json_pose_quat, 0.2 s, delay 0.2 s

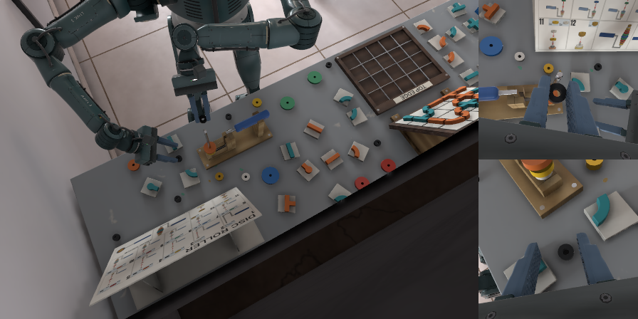R 494 -224 52, 12 69 -72, 99 -17 0, 42. L 483 -102 225, 70 -1 -71, 0 -100 2, 19. Base. Camera 897 -70 981, -34 5 -94, 21 98 -2
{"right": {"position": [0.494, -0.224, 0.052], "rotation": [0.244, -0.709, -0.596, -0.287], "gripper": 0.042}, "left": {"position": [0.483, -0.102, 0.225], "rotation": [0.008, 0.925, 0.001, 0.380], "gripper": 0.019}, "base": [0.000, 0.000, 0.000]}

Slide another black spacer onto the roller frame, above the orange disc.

{"left": {"position": [0.505, -0.103, 0.223], "rotation": [0.008, 0.925, 0.000, 0.380], "gripper": 0.009}}
